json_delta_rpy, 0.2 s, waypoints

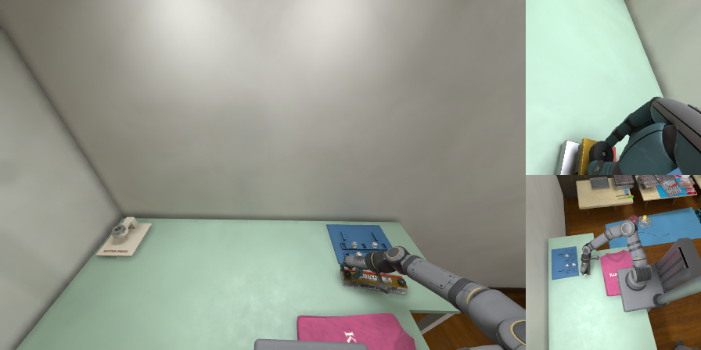R 405 -157 844, 0 -1 -100, 59 80 -1, 12, tips 15 23 104, 13 56 105, 5 38 58. Base. Camera 27 161 1576, 81 3 -58, 3 -100 0

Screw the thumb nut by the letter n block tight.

{"arm": {"position": {"x": -0.5, "y": -0.3, "z": 0.3}, "rotation": {"roll": 0.4, "pitch": 0.1, "yaw": -0.1}, "grip": 0.21, "thumb": {"thumb_x": -8.9, "thumb_y": -3.4, "thumb_z": 0.1}, "index": {"index_x": 7.2, "index_y": 3.3, "index_z": 0.0}, "middle": {"middle_x": 0.0, "middle_y": 0.0, "middle_z": -0.7}}, "base": {"forward": -0.6, "left": 0.7, "turn_left": 0.0}}
